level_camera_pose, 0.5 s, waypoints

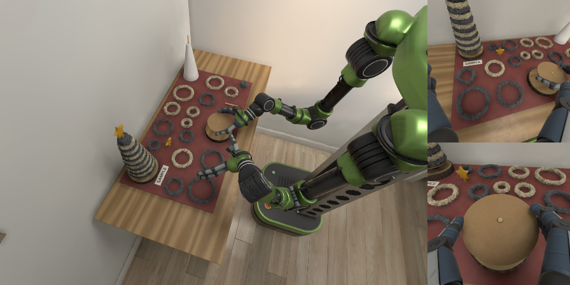R 58 854 617, -85 50 17, 15 -7 99, 113, tips 0 -67 146, 12 58 148, -12 69 146. L 23 713 364, -72 50 49, 56 0 83, 126, tips 0 103 127, 12 -101 129, -12 -101 129. Base. Camera 1771, 3 86 50, 100 -3 0
R514713404415550517515493599113t500500500i500500500m500500500 L506678341428550549556500583126t500500500i500500500m500500500 B500500500

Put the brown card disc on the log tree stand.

R514720404415550517515493599098t500507502i500501500m500488503 L506678341428550549556501583126i500499499m500499499
